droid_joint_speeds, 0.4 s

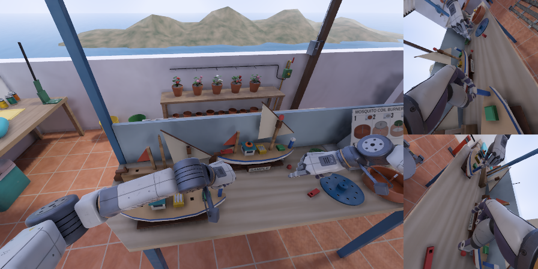R joints 97 90 -112 97 126 -52 -97, 468 -450 139, 34 -7 -94, 17 98 -1, 60, tips 15 -4 124, 15 98 125, 7 44 74, -10 40 66, -22 39 59. L joints 58 15 -74 110 36 -65 9, 469 -126 145, 35 -4 -94, -26 96 -13, 1, tips 12 -35 123, 19 -58 126, 7 -43 64, -9 -41 57, -19 -37 58. Torso joints 766. Base. Camera 135 -11 641, 78 -11 -61, -13 -99 0

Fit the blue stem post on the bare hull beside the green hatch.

[0.00, 0.00, 0.00, 0.00, 0.00, 0.00, 0.00, 0.37, 0.000, 0.000, 0.000, 0.000, 0.000, 0.000, 0.000, 0.000, 0.000, 0.000, 0.000, 0.000, 0.000, 0.000, 0.000, -0.03, 0.00, -0.02, -0.02, -0.03, 0.03, -0.01, 1.00, 0.000, 0.000, 0.000, 0.000, 0.000, 0.000, 0.000, 0.000, 0.000, 0.000, 0.000, 0.000, 0.000, 0.000, 0.000, 0.000, 0.000, 0.000, 0.000]
